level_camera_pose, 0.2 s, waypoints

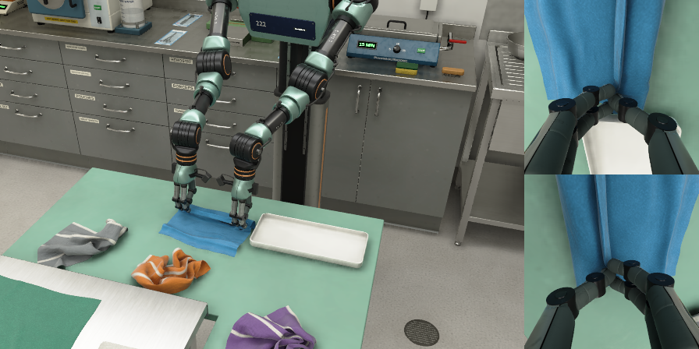R -220 997 1345, -6 99 -13, -41 -14 -90, 0, tips 0 -5 146, 12 4 147, -12 4 147. L -49 994 1268, -6 99 -13, 41 14 90, 0, tips 0 5 146, 12 -4 147, -12 -5 147. Base. Camera 1884, 1 55 84, 100 -1 0
R445749586494599487459486410000t500500500i500500500m500500500 L488749567494599487541514590000t500500500i500500500m500500500 B500500500

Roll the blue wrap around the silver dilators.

R445749586494599488459487410000t500491498i500509499m500509499 Lt500508498i500491498m500491499 B499500500
